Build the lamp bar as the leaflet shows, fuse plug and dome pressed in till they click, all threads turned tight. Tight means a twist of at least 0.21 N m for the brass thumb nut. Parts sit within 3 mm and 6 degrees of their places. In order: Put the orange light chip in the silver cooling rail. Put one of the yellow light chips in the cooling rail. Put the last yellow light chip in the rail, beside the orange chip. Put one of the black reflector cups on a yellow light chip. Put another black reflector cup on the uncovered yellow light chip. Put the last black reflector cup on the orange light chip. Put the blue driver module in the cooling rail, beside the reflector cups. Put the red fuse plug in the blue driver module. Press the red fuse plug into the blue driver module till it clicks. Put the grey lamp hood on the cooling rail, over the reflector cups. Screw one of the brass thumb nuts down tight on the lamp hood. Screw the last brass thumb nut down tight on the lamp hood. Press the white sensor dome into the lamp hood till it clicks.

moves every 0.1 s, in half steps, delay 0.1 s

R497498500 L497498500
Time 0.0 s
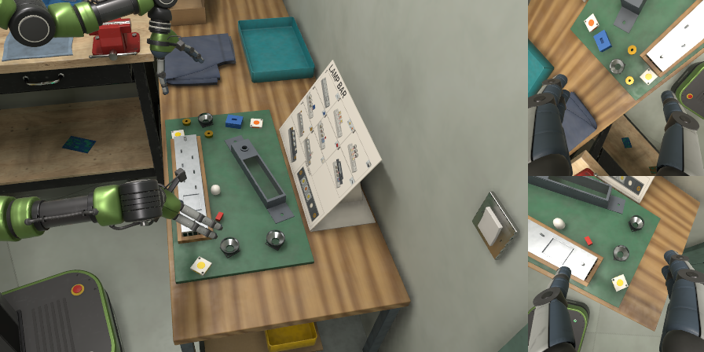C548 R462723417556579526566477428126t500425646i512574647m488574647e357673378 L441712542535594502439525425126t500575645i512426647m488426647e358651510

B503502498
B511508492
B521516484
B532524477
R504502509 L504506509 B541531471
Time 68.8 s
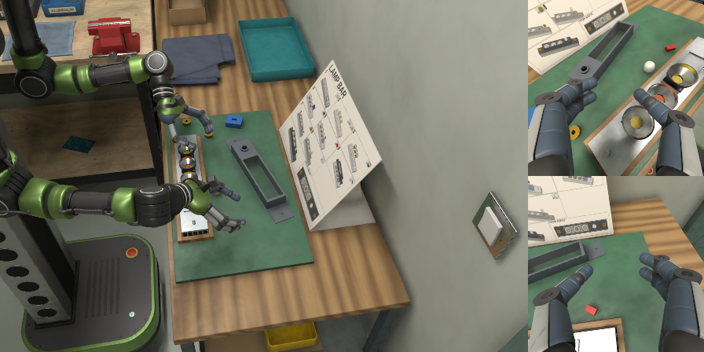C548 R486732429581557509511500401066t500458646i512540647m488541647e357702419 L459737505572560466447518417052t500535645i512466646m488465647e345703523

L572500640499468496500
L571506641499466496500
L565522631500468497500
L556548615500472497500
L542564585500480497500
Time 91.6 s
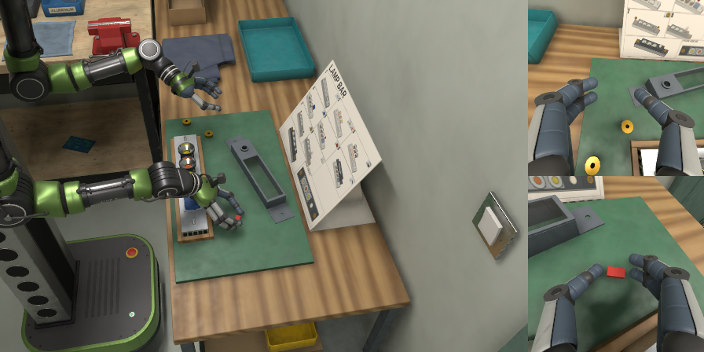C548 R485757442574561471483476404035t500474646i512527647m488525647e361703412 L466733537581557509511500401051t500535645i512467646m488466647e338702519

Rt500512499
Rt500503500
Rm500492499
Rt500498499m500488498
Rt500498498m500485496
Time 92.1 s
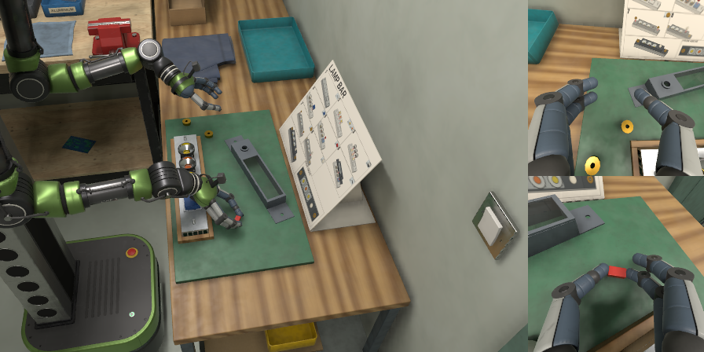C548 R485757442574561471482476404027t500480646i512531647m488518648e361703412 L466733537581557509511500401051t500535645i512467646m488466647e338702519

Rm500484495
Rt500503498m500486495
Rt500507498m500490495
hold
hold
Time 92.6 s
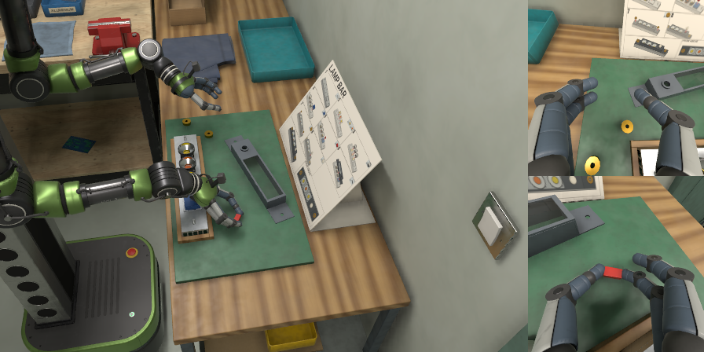C548 R485757442574561471483476404029t500477645i512531647m488513646e361703412 L466733537581557509511500401051t500535645i512467646m488466647e338702519

R498484501 L498486494500502503500t500509500i500491500m500492500
R496464501500498500500 L498472480500504507500i500490500m500491500
R485430503500494500500 L497462445498512521500
R466404507500484500500 L495460408499520536500
R427404516500468500500 L493468371500530552500
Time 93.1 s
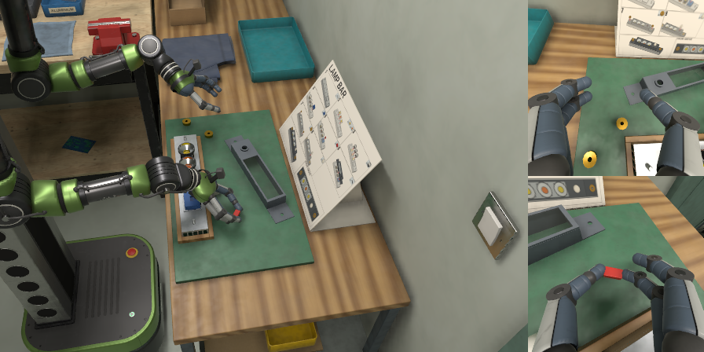C548 R483749443575561474485476404029t500477645i512531647m488514646e358702411 L466728530576565505506500400069t500543645i512458646m488458647e340703521

R390422526500452500500 L491480348505534561500
R364454534500440500500 L491488338507536564500
R359478538500436500500 L489492332509538567500
R380500533502446499500 L491494331514538567500
R412512525502460499500 L493496330517538567500
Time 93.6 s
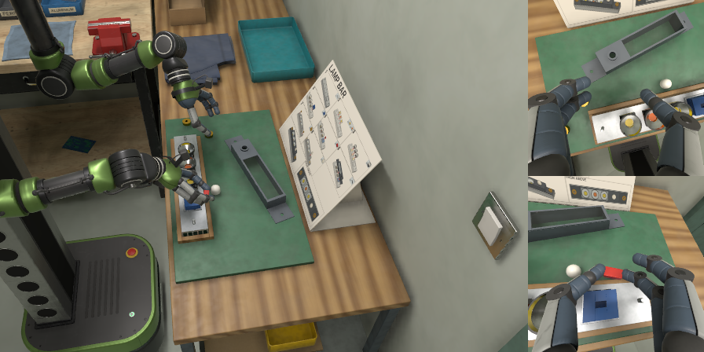C548 R460739450579561502521476405029t500477645i512531647m488514646e338696405 L463726498542591494481503402069t500544645i512457646m488457647e362703524

R449516515502476499500 L494498331519538563500
R475514506 L494502341521536559500
L494512373517528547500
L494520413514520532500
L494520455
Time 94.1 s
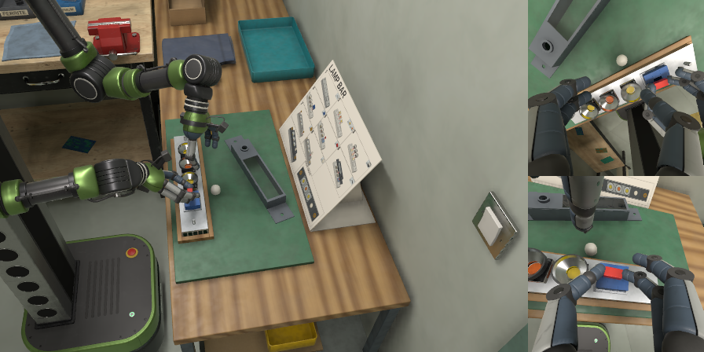C548 R454742451578561511531477408029t500477645i512531647m488514646e333694404 L462728469504600503459504409069t500544645i512457646m488457647e388696512

L494512482
L496506495
hold
hold
hold
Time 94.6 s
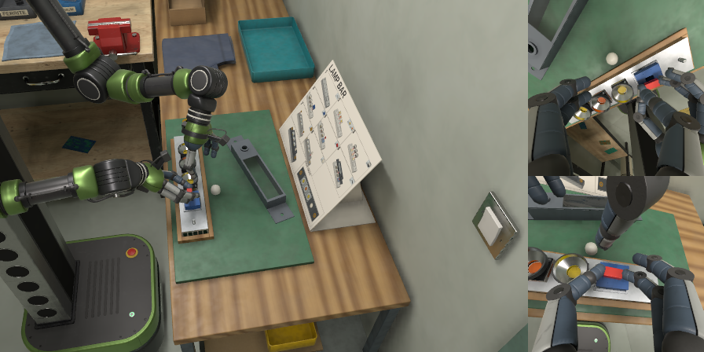C548 R453741452578561511531477408029t500477645i512531647m488514646e333694404 L461730467502600504457504410069t500544645i512457646m488457647e390695511

hold
hold
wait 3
R498498504
hold
hold
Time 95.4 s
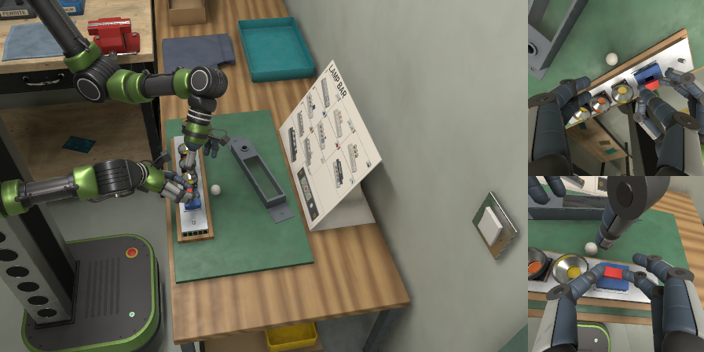C548 R453741452578561511531477408029t500477645i512531647m488514646e333694404 L461730467502600503457504410069t500544645i512457646m488457647e390695511

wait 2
R499500498499496498500 L495502496
R502502496499492498500 L493508490
R502504496499490498500 L490516483
R502508496499492498500 L487524475
R502508499499494498500 L488532474500502500500
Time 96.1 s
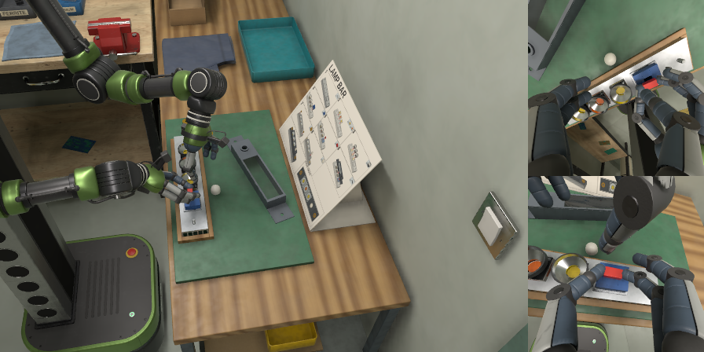C548 R454742451578561513534476409029t500477645i512531647m488514646e333694406 L461732465502600504457504410069t500544645i512457646m488457647e389695510

R500510500 L490536480
R498506501 L495536489
R498504501 L495532496
L497522500
hold
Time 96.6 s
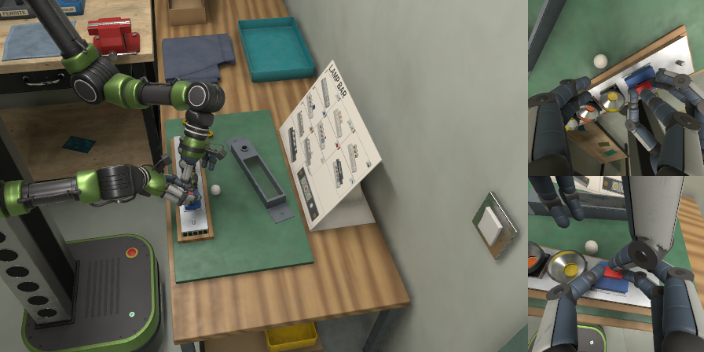C548 R454744451578560515536475410029t500477645i512531647m488514646e333695407 L459739462502600504456504410069t500544645i512457646m488457647e388696510

hold
R497500500
hold
hold
R498494501 L499490506
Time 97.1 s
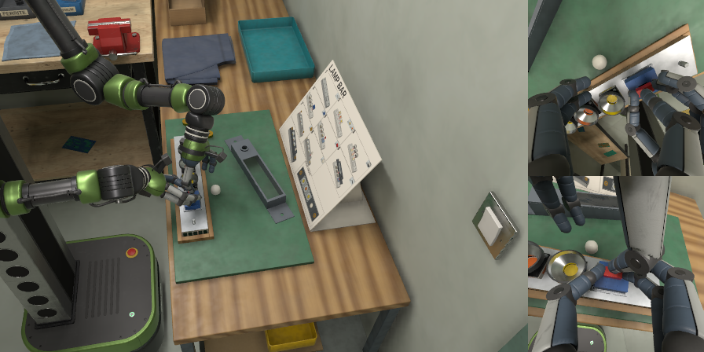C548 R454744451578560515536475410029t500477645i512531647m488514646e333695407 L459740462502600504456504410069t500544645i512457646m488457647e388696510

R498488501t500507501m500505502 L501478512
R498484501t500511501m500507502 L504464519
R498486501t500513500m500507502 L506456525
Rt500511499m500502500 L506456525498498501500
Rt500506498m500494498 L506460523
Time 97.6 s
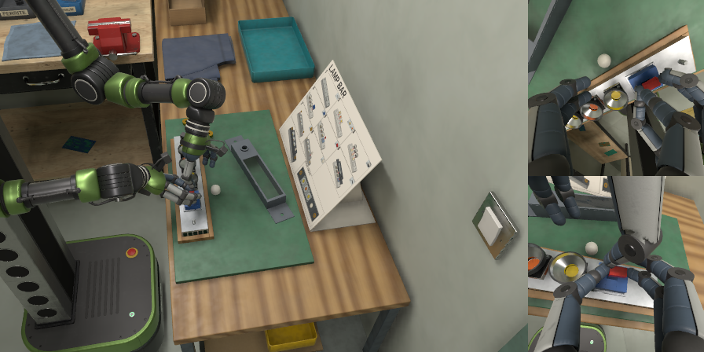C548 R454742451578560515536475410025t500486647i512531647m488524649e333694407 L460734465502600503456504410069t500544645i512457646m488457647e389695511

Rt500499497m500490497 L503472515
L501484509500500500500
hold
L498496501
hold
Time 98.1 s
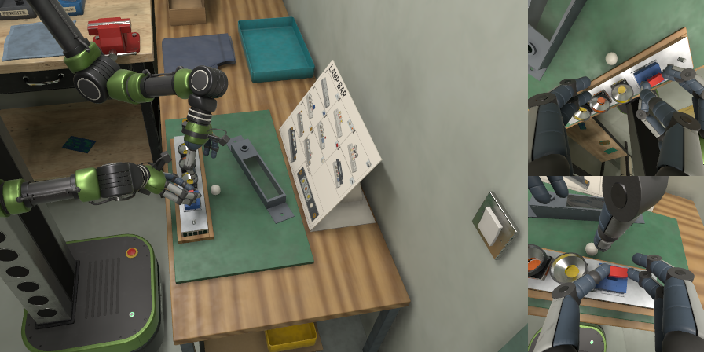C548 R454742451578560515536475410026t500483645i512531647m488521647e333694407 L461730467501600503456503410069t500544645i512457646m488457647e390695511

hold
hold
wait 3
R497500502497504500500 L495504496
R495500506496508501500 L493510490
R493500507494512499500 L489518481
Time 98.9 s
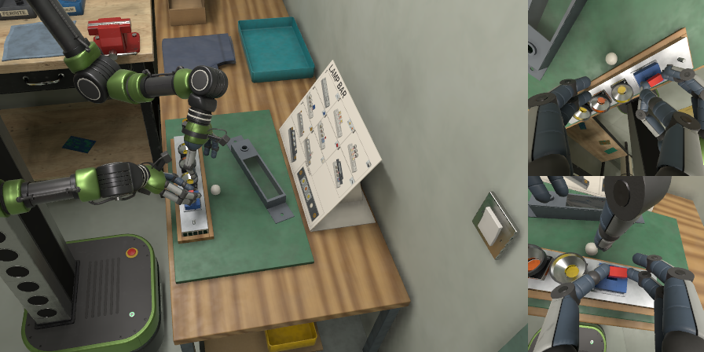C548 R454742451579560513534474410026t500483645i512531647m488521647e333694405 L461731467501600503457503410069t500544645i512457646m488457647e390695511

R494500509494514499500 L487524475
R494502509494512499500 L487530475
R496504508 L489534481
R496508505497504500500 L492536489
R498510501 L495532496
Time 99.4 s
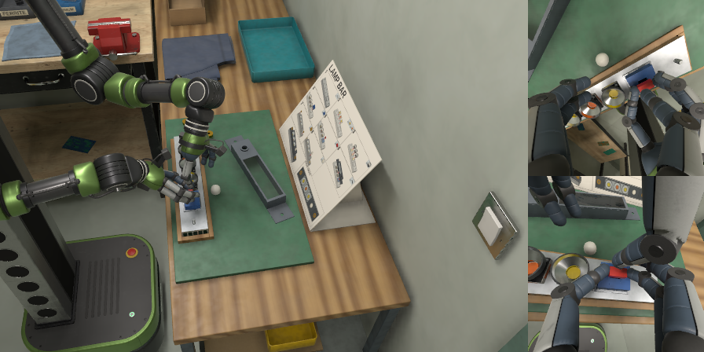C548 R453743453579561505528471408026t500483645i512531647m488521647e335694400 L459737462501600503456503410069t500544645i512457646m488457647e388696510

L496522501
R498504501 L496512501
hold
hold
hold
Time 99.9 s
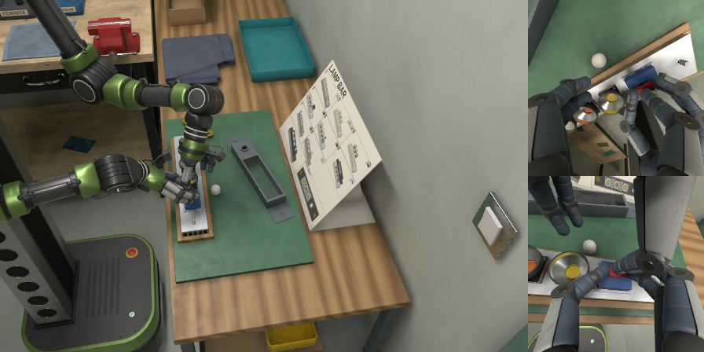C548 R453744453579561505528471408026t500483645i512531647m488521647e335694400 L459740462501600503456503410069t500544645i512457646m488457647e387696510

L500502500
L501508502
R498500501 L500510503
L500512503
R497502500 L498512504
R497502500 L498516504502498499500
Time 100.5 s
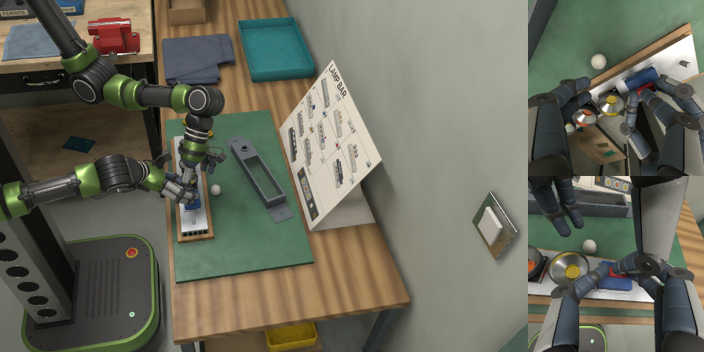C548 R453744453579561505528471408026t500483645i512531647m488521647e335694400 L459741462501600503456503410070t500544645i512457646m488457647e387696510

L496518505
R498500501 L496522505
L497524507
L497528507t500499501
L497530507
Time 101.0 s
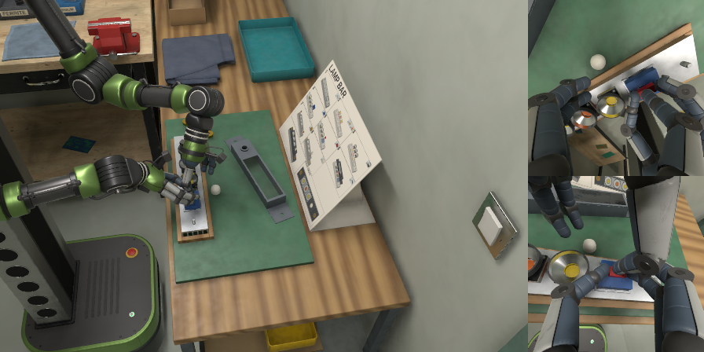C548 R453745453579561505528471408026t500483644i512531647m488521648e335694400 L459742462501600501457501410071t500545645i512457646m488457647e387696511

L496532508t500498502
Lt500497502
Rt500495502
Rt500493503 L497530507t500496502
Rt500491503 Lt500495502
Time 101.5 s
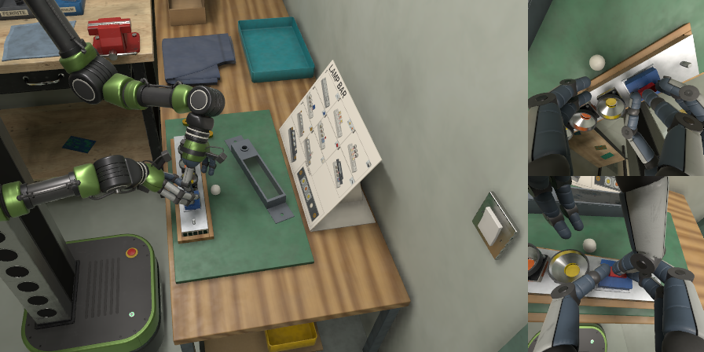C548 R453744453580560505527471408028t500482645i512531647m488522648e335694400 L459743462501600499457499410072t500546645i512457646m488457647e387696511

Rt500494502
Rt500496501 Lt500496502
Rt500499500m500494498
Rt500501499
R501500502500500500500t500503498m500494498 L501500502500500500500t500496501
Rt500505497
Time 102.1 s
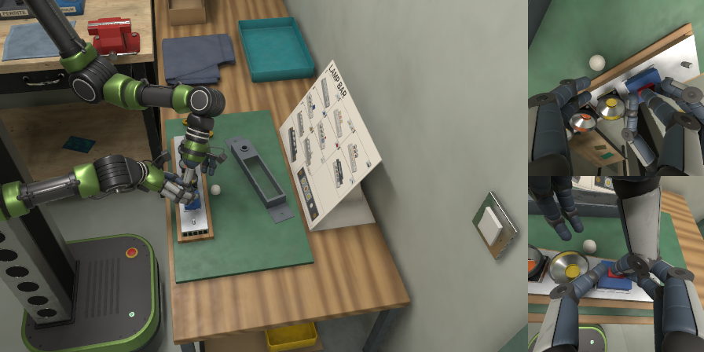C548 R453744453580560505527471408028t500480646i512531647m488519647e335694400 L459743463500600498457499410070t500545646i512457646m488457647e387696511

Rt500503498 Lt500495501
Rt500501500
R498500501t500500502 Lt500497500
Rt500499502 L498502501
Rt500500501m500498499 L497494500506500498500
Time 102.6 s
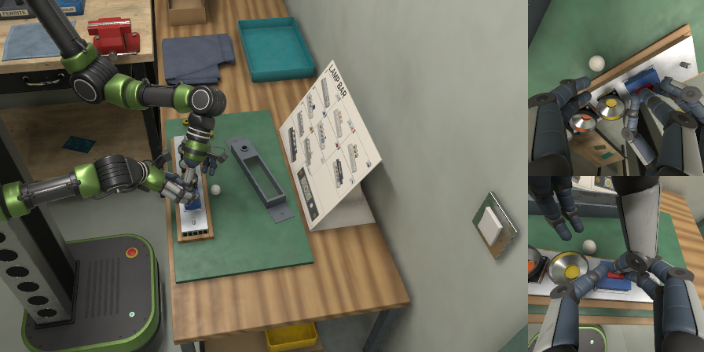C548 R453744453580560505527471408027t500481646i512531647m488518646e335694400 L459743462500600498457498410068t500542647i512457646m488457647e387696511

R498500501t500500498m500501500 L496482498512500496500t500499499
R498498501t500499498i500502500m500502500 L500466507512500496500
Rt500497499i500504500m500503500 L505450521510500497500t500502499
R494494499i500501500 L513444535t500503500
R488490501t500496500i500498500m500504500 L516444543
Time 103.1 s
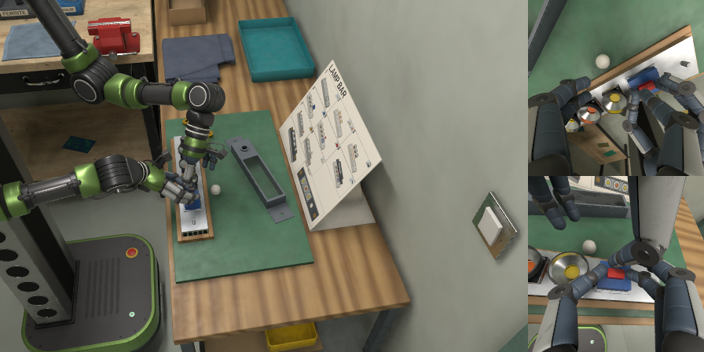C548 R453744453580560505527471408031t500479645i512533647m488521646e335694400 L460736465502600504457505410068t500543646i512457646m488457647e388696511

R477482499t500495500i500495500m500505500 L515456538502500499500
R466476500t500496501i500494500 L510468527
R456470497t500497501i500495500
R452466498 L500490507
R459472498m500501500
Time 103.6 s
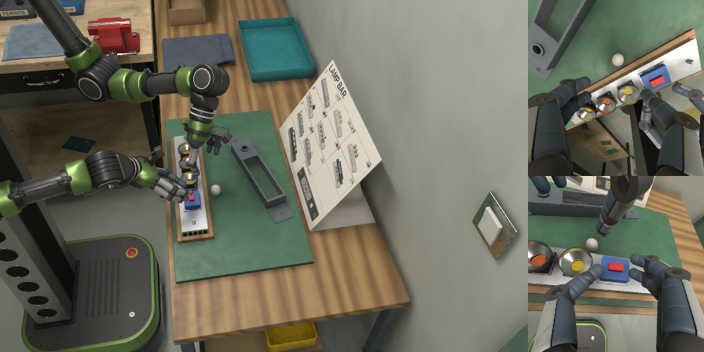C548 R447739452580560505527471408036t500473645i512527647m488525646e330691396 L463730470502600505457505410070t500544646i512457646m488457647e390695512

R470480500 L498498501
R483490500
hold
hold
hold
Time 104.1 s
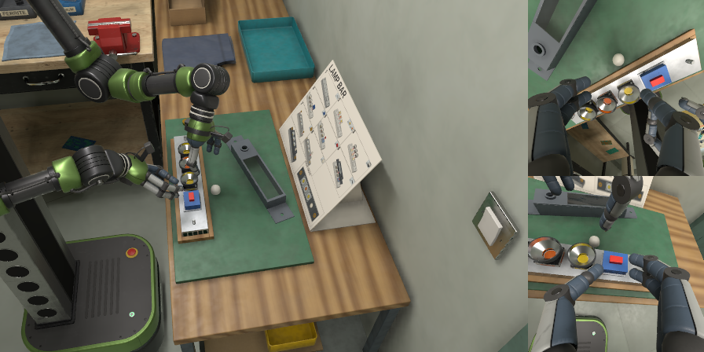C548 R444737452580560505527471408036t500473646i512526647m488526646e328689392 L463730470502600505457505410070t500544646i512457646m488457647e391695512

R497484500498500501500t500498500i500502500m500502500 L500494503499500498500t500502500i500498501m500498500
R500466497498502504500 L504488505498504497500
R507434485498504511500t500498500 L515484511493510490500m500498500
R518410470495510521500 L531482519490520483500
R534400438496520535500 L550484531484530475500
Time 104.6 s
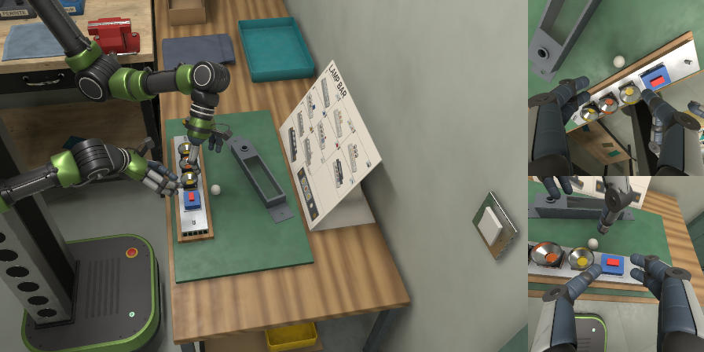C548 R445729450577564503527472408040t500471646i512528647m488528646e329690395 L465728471507600502453505412073t500546646i512455647m488456647e391695512

R550406409497528544500 L564486540476538468500
R562428381502536548500 L576492546470546462500
R567452365507540544500 L584498550465550461500
R570474355513544535500 L588506553461552464500
R569486351516544523500 L588514553460552465500
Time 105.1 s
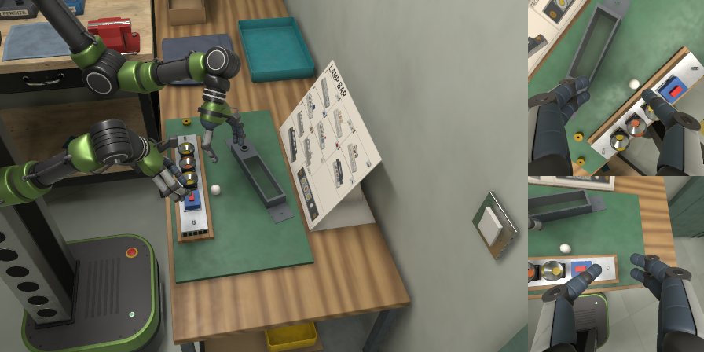C548 R456715428554584490513481403040t500471646i512528647m488528646e349701417 L481727479527593476429502430073t500546646i512455647m488455647e396693518

R569494351519544506500 L585528549459550468500
R568498352517542490500 L577544545461544474500
R568500352514542472500 L559560537469534481500
R566502353509540459500 L540568528478524486500
R564506360503536446500 L521564515487514492500
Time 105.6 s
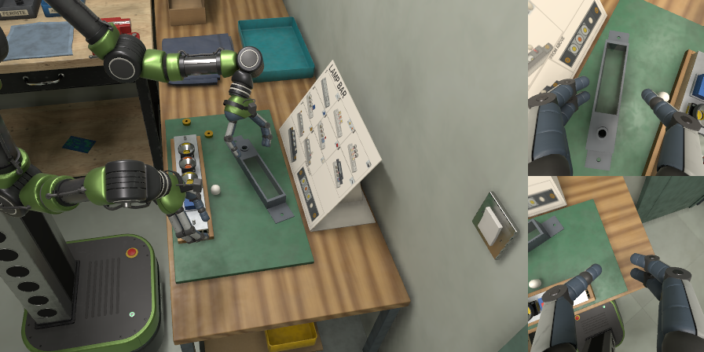C548 R470715398556582486484494402040t500471646i512528647m488528646e364703420 L496736487530579446412501452073t500546646i512455647m488455647e409685525

R556510370497532438500 L509554506494508495500
R542520398494526445500 L502538503
R525526430492518459500 L498524501
R513524463494510475500 L498512501
R504516485
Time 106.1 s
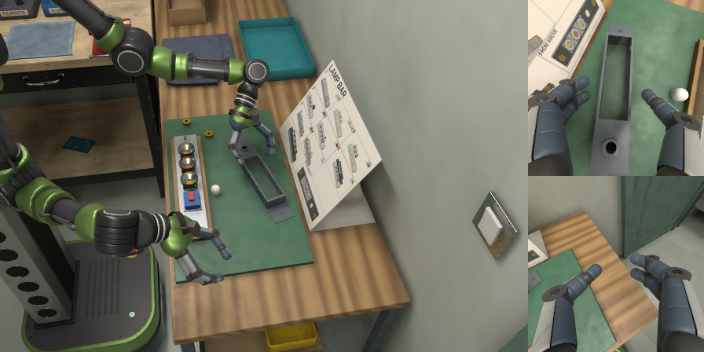C548 R479718378576559474467500405040t500471646i512528647m488528646e361703424 L498744488529577443410501456073t500546646i512455647m488455647e412682526

hold
hold
hold
hold
L497508500
L497518500
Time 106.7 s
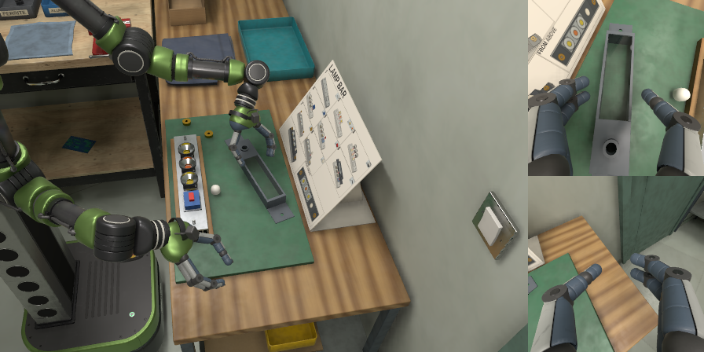C548 R480719378577557473467500406040t500471646i512528647m488528646e361703425 L498744488529577443410501455073t500546646i512455647m488455647e412682526

L497532500498502501500
L497544500
L497550502
L497550502
L497538502
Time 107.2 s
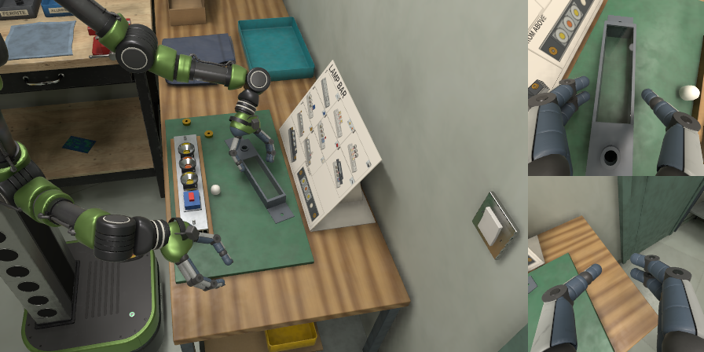C548 R480719378577558473467500406040t500471646i512528647m488528646e361703425 L498752488528576442410500456073t500546646i512455647m488455647e417678526

L497522500
L497510500
hold
hold
hold
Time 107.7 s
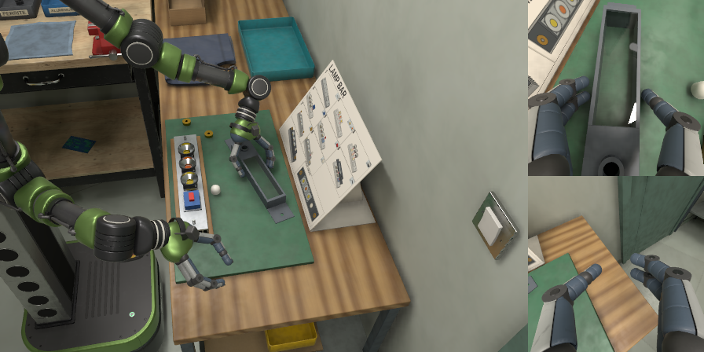C548 R480719378577558473467500406040t500471646i512528647m488528646e361703425 L498756488528576442410500456073t500546646i512455647m488455647e419676526

Lt500496500i500504500m500504500
Lm500505500
Lt500496500i500504500m500505500
Lt500495500i500505500m500505500
Lt500495500i500505500m500505500
Lt500495500i500505500m500505500
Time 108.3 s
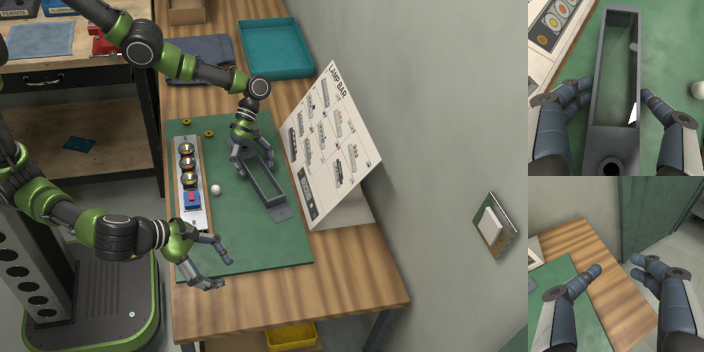C548 R480719378577558473467500406040t500471646i512528647m488528646e361703425 L498756488529576442410500456062t500540646i512461647m488461647e419676526

Lt500495500i500505500m500505500
Lt500500499i500505500m500501500
Lt500494499i500504499m500504500
Lt500483496i500512498m500512498
Lt500473493i500519496m500520496
Lt500472492i500521495m500521495
Lt500472492i500523495m500523495
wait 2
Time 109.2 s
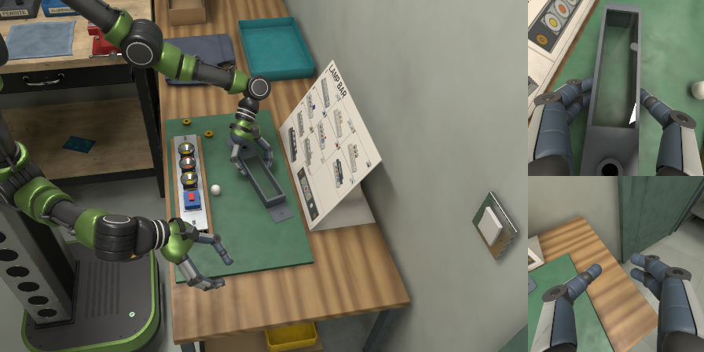C548 R480719378577558473467500406040t500471646i512528647m488528646e361703425 L498756488529576442410501456054t500535645i512465647m488465647e419676526

hold
hold
L496496501
hold
hold
L497496502
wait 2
L498484501
L497474500500502497500
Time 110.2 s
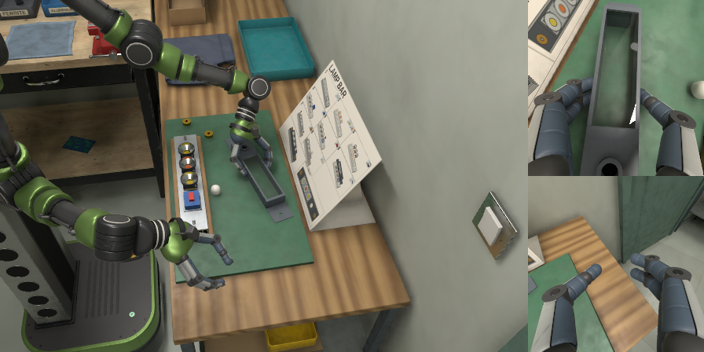C548 R480719378577558473467500406040t500471646i512528647m488528646e361703425 L497756488528576442410500456054t500535645i512465647m488465647e419677526

L493468493505518486500
L484470485510538473500
R497498500 L475466476515558459500
L469464468514570451500
L460460455507578448500
